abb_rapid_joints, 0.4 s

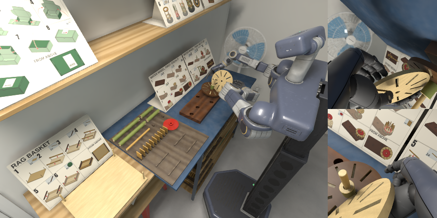R joints 70 71 -76 61 102 -69 -26, 539 -412 122, -11 37 -92, 97 26 -1, 72, tips 15 -12 123, 16 106 124, 6 44 74, -10 40 66, -22 39 60. L joints -51 79 -117 53 10 -61 5, 389 -380 139, 99 -10 -2, 10 91 41, 29, tips 15 -25 124, 21 -69 126, 4 -70 125, -13 -70 122, -27 -72 109. Torso joints 622. Base. Camera 54 860 990, 46 -58 -67, -79 -61 -2
T_ROB_R: MoveAbsJ [70.3,71.1,-76.1,61.0,102.3,-68.9,-25.7], vmax, fine, tool0;
T_ROB_R: g_MoveTo 71.5;
T_ROB_R: Set_thumb [15.0,-11.9,122.8];
T_ROB_R: Set_index [15.6,105.6,123.6];
T_ROB_R: Set_middle [6.2,43.8,74.2];
T_ROB_R: Set_ring [-9.8,40.2,66.0];
T_ROB_R: Set_little [-21.6,38.9,59.6];
T_ROB_L: MoveAbsJ [-51.3,79.4,-117.1,53.2,9.8,-60.8,5.2], vmax, fine, tool0;
T_ROB_L: g_MoveTo 29.4;
T_ROB_L: Set_thumb [14.8,-24.8,124.4];
T_ROB_L: Set_index [21.0,-68.8,125.6];
T_ROB_L: Set_middle [3.9,-69.5,125.4];
T_ROB_L: Set_ring [-12.5,-69.8,121.7];
T_ROB_L: Set_little [-27.5,-72.2,109.1];
Set_torso [622.5];
Set_base [0.0,0.0,0.0];

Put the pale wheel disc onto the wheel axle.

T_ROB_R: MoveAbsJ [70.3,71.1,-76.2,61.0,102.3,-68.9,-25.6], vmax, fine, tool0;
T_ROB_R: g_MoveTo 71.7;
T_ROB_R: Set_thumb [15.3,-12.7,122.9];
T_ROB_R: Set_index [15.7,105.0,123.8];
T_ROB_R: Set_middle [6.1,43.8,74.6];
T_ROB_R: Set_ring [-9.9,40.6,65.9];
T_ROB_R: Set_little [-21.4,38.9,59.6];
T_ROB_L: MoveAbsJ [-51.1,79.4,-117.1,53.0,9.8,-60.6,5.2], vmax, fine, tool0;
T_ROB_L: g_MoveTo 21.2;
T_ROB_L: Set_thumb [14.8,-29.3,124.4];
T_ROB_L: Set_index [21.0,-63.3,125.6];
T_ROB_L: Set_middle [3.9,-65.0,125.4];
T_ROB_L: Set_ring [-12.5,-65.3,121.7];
T_ROB_L: Set_little [-27.5,-67.7,109.1];
